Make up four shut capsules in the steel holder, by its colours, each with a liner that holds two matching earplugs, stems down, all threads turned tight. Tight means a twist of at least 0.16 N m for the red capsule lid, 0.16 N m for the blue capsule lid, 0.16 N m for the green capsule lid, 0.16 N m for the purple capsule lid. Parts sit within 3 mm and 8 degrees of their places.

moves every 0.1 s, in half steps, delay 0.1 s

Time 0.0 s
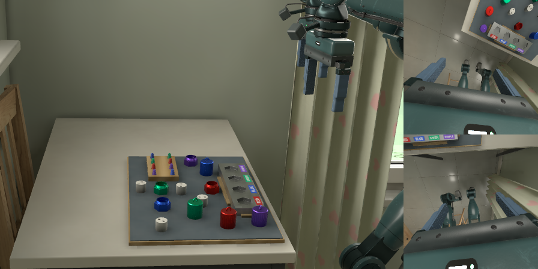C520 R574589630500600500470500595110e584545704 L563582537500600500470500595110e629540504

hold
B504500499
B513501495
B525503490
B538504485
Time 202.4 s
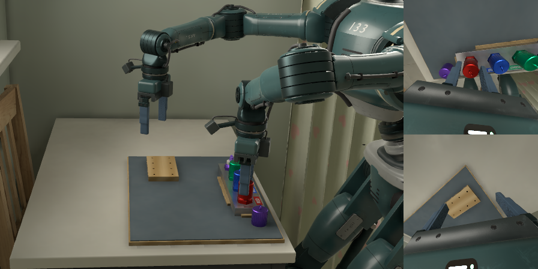C520 R474630623500600500531500595110e524569680 L530641558500600500513500599041e545559490

L500500500500386500500
L500500500500386500500
L500498500502386499500e503506496
L500500500500386500500
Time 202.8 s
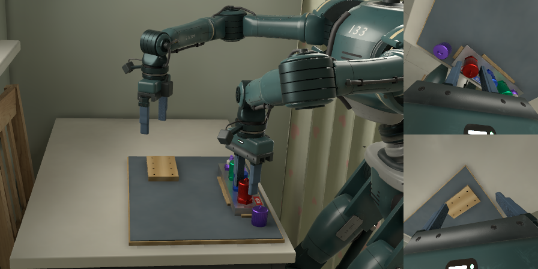C520 R474629623500600500531500595110e524570680 L530641558500600500428500570041e545561489

L500500500500386500500
L500502500500386500500
L500500500500384500500e501510497
L500500500500384500500
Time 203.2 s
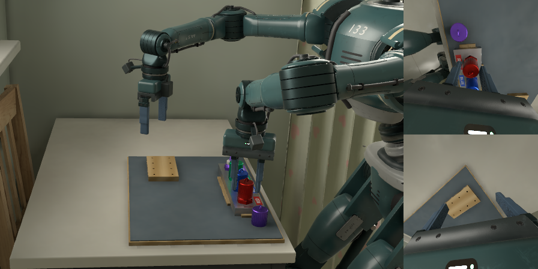C520 R474630623500600500531500595110e524569680 L530641558500600500400500495041e546563488

L500500500502386499500e502506499
L500502500502386499500
L500500500500386500500
L500500500500386500500
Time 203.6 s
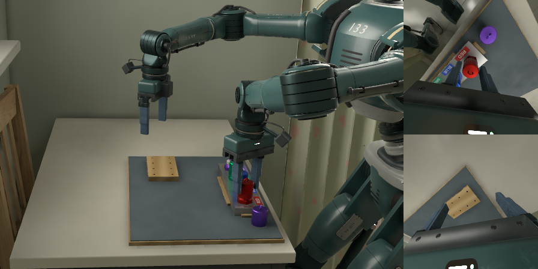C520 R474630623500600500531500595110e524569680 L530641558500600500428500431041e546564488

L500500500500386500500e502510499
L500500500499384498500
L500500500499386498500
L500500500500386500500e502510499
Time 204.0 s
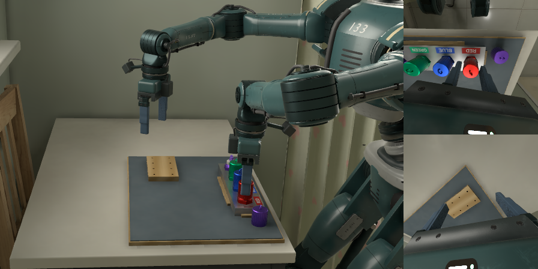C520 R474630623500600500531500595110e524569680 L530641558500600500502500400041e547567487

L500500500500386500500
L500500500500386500500
L500500500500384500500
L500500500500384500500e502508499
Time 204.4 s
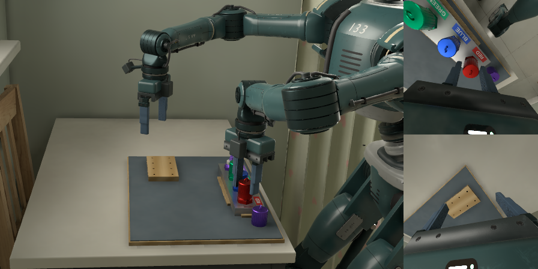C520 R474630623500600500531500595110e524569680 L530641558500600500581500441041e548571486

L501500502500394500474
L500500500500434500500
L500500500500482500500
L500500500500542500500
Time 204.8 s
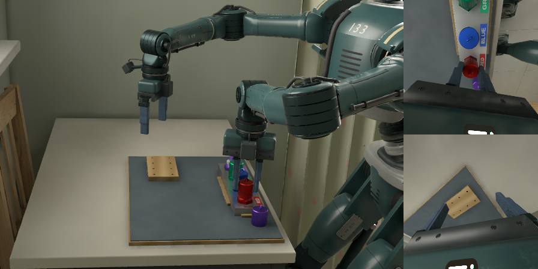C520 R474630623500600500531500595110e524569680 L530641558499600500599501487033e548572486

L500500500500588500500
L500502500500610500500
L500502500500614500500e494480506
L500502500500616500500
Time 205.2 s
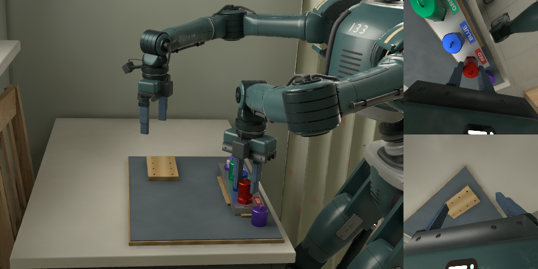C520 R474630623500600500531500595110e524569680 L530641558500600500567500425033e547569487

L500502500500616500500
L500502500500614500500
L500502500501614502500
L500502500501616502500e497486504
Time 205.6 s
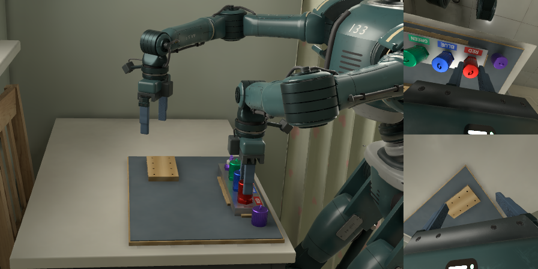C520 R474630623500600500531500595110e524569680 L530641558500600500501500400033e547568487

L498502501500616500500
L498502501500614500500
L498502501501614502500
L500502500501616502500
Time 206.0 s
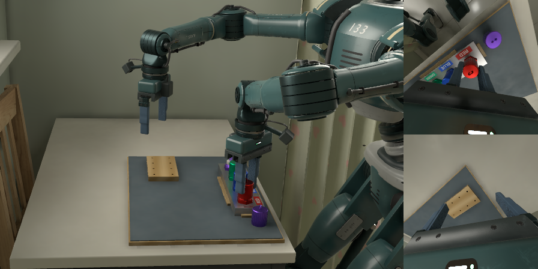C520 R474630623500600500531500595110e524569680 L530641558500600500421500439033e546565488

L498502501501616502500e496488502
L498502501500616500500
L498502501500616500500
L500502500502616499500
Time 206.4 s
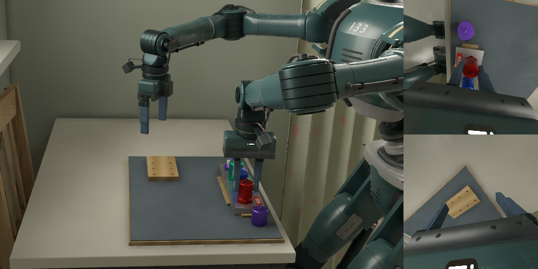C520 R474629623500600500531500595110e524569680 L530641557500600499400500507033e546563488

L501502502503614501500e499488503
L501502502501614502500
L501502502500616500500
L500502500500614500500
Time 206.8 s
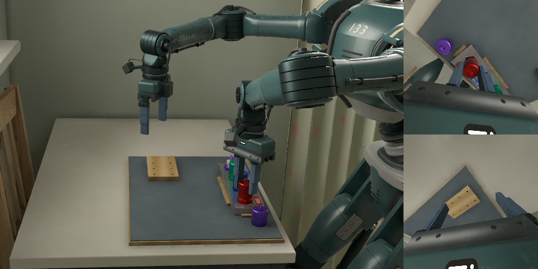C520 R474630623500600500531500595110e524569680 L530641558499600500437500578033e545560489

L500502500502616499500
L500502500502616499500e499488503
L501502502500616500500
L501502502500614500500
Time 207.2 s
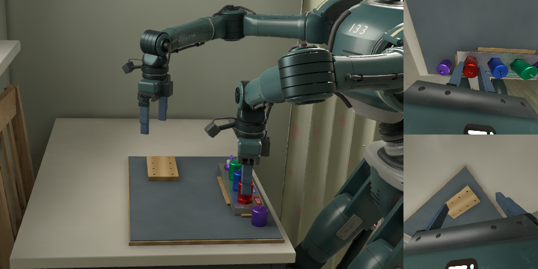C520 R474630623500600500531500595110e524569680 L530641558500600500515500599033e545559490

L500502500500614500500
L500502500500616500500e497488504
L502502499500608500500
L500502500500570500500
